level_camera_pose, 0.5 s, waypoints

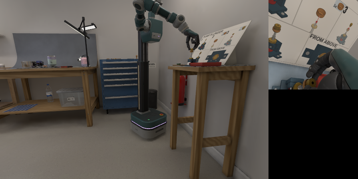R 444 -109 986, 1 100 0, 96 -1 -28, 15, tips 15 30 125, 24 59 126, 7 61 126, -10 40 66, -21 39 59. Base. Camera 884, 0 20 98, 100 2 0
R611473496501600500596499472015t500500500i500500500m500500500r500500500l500500500 B500500500

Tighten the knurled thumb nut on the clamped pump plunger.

R611473497501600500571500430005t500507498i499492498m499495498l499500500
